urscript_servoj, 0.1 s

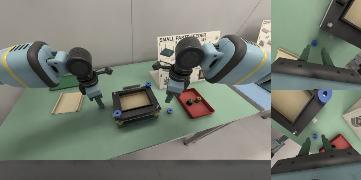R joints 115 39 -83 115 93 -96 4, 440 -151 996, 1 1 -100, 95 -32 1, 38. L joints 121 43 -97 115 93 -86 9, 445 175 963, 1 0 -100, -89 -45 -1, 38. Torso joints 430. Base. Head 0 49. Camera 180 0 1337, 66 0 -75, 0 -100 0
servoj([1.9999, 0.6877, -1.4556, 2.0009, 1.6209, -1.6684, 0.0727]) # right
rq_move(167) # right
servoj([2.1114, 0.7467, -1.6917, 2.0082, 1.6268, -1.4978, 0.1498]) # left
rq_move(167) # left
set_torso([0.430])
set_base([0.000, 0.000, 0.0000])
set_head([-0.0014, 0.8486])

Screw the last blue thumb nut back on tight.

servoj([1.9583, 0.7406, -1.4645, 2.0632, 1.5820, -1.6533, -0.4066]) # right
servoj([2.0869, 0.7550, -1.7162, 2.0043, 1.5840, -1.4670, 0.1832]) # left
